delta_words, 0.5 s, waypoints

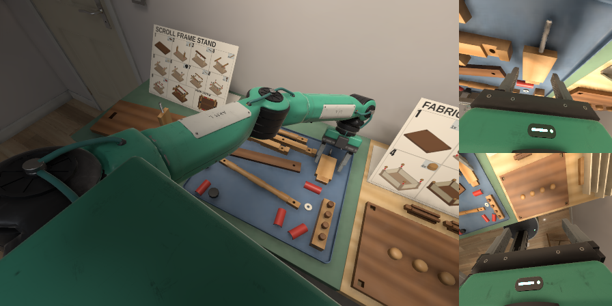R 498 265 61, 0 100 0, 80 0 -60, 110. L 352 618 418, -25 86 -44, 88 1 -48, 70. Base. Head 37 53. Camera 652, 0 80 60, 100 0 0

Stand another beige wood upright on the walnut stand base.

R right 0 tipaway 0 L down 12 tipaway 0 B500500500 E499500
